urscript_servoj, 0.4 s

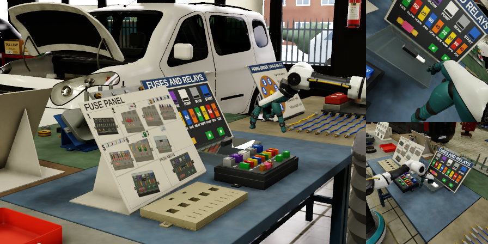R joints 10 60 87 53 -61 10, 472 -578 103, 0 0 -100, 98 -20 0, 96, tips 15 -12 123, 23 106 124, 6 106 125, -10 41 66, -21 39 59. Torso joints 398. Base. Camera 104 1147 457, 37 -91 -19, -93 -37 1
servoj([0.1676, 1.0443, 1.5186, 0.9332, -1.0604, 0.1727])
rq_move(0)
set_thumb([0.015, -0.012, 0.123])
set_index([0.023, 0.106, 0.124])
set_middle([0.006, 0.106, 0.125])
set_ring([-0.010, 0.041, 0.066])
set_little([-0.021, 0.039, 0.059])
set_torso([0.398])
set_base([0.000, 0.000, 0.0000])

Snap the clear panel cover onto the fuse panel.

servoj([0.4459, 0.7992, 1.3600, 0.7129, -1.2050, 0.0457])
rq_move(79)
set_thumb([0.015, 0.009, 0.124])
set_index([0.023, 0.087, 0.125])
set_middle([0.006, 0.086, 0.125])
set_little([-0.021, 0.040, 0.059])
set_base([0.000, 0.000, 0.0002])
